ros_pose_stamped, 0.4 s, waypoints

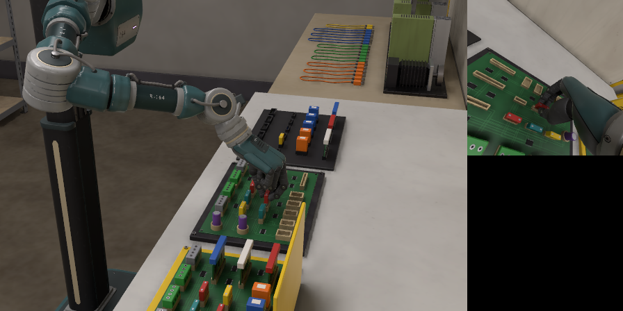R 561 -316 54, 2 3 -100, 100 -4 2, 3, tips 15 37 124, 24 55 126, 6 56 125, -10 43 56, -22 42 51. Base. Camera 791 -1431 697, -24 87 -44, 96 26 0
pose: {position: {x: 0.5615, y: -0.3161, z: 0.0544}, orientation: {x: -0.722, y: -0.691, z: -0.020, w: 0.004}}
gripper: {position: 0.0033}
thumb: {thumb_x: 0.0146, thumb_y: 0.0371, thumb_z: 0.1241}
index: {index_x: 0.0243, index_y: 0.0547, index_z: 0.1258}
middle: {middle_x: 0.0058, middle_y: 0.0561, middle_z: 0.1250}
ring: {ring_x: -0.0100, ring_y: 0.0433, ring_z: 0.0557}
little: {little_x: -0.0220, little_y: 0.0418, little_z: 0.0511}
base: {forward: 0.0000, left: 0.0000, turn_left: 0.000}

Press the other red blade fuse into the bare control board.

pose: {position: {x: 0.5605, y: -0.3160, z: 0.0364}, orientation: {x: -0.722, y: -0.691, z: -0.019, w: 0.004}}
gripper: {position: 0.0000}
thumb: {thumb_x: 0.0179, thumb_y: 0.0601, thumb_z: 0.1145}
index: {index_x: 0.0209, index_y: 0.0412, index_z: 0.1201}
middle: {middle_x: 0.0050, middle_y: 0.0453, middle_z: 0.1201}
ring: {ring_x: -0.0101, ring_y: 0.0436, ring_z: 0.0555}
little: {little_x: -0.0216, little_y: 0.0419, little_z: 0.0513}
